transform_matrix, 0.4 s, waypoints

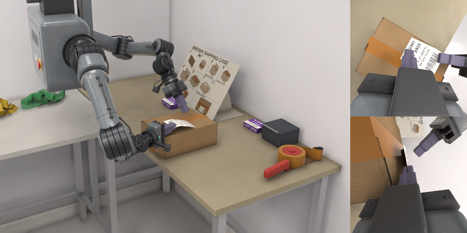R 381 -187 129, 89 46 0, 0 0 100, 0. L 466 -131 166, 26 -51 -82, -89 -46 0, 0. Base. Camera -341 -1811 972, 38 83 -41, 91 -41 1
right matrix: -0.456 -0.001 0.890 0.381 0.890 -0.002 0.456 -0.187 0.001 1.000 0.002 0.129; gripper: 0.000
left matrix: 0.375 -0.890 0.259 0.466 -0.729 -0.456 -0.510 -0.131 0.572 0.003 -0.820 0.166; gripper: 0.000
base: 0.000 0.000 0.000

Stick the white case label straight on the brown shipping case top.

right matrix: -0.456 -0.001 0.890 0.382 0.890 -0.002 0.456 -0.187 0.001 1.000 0.002 0.129
left matrix: 0.377 -0.888 0.262 0.471 -0.728 -0.459 -0.509 -0.157 0.572 0.001 -0.820 0.128
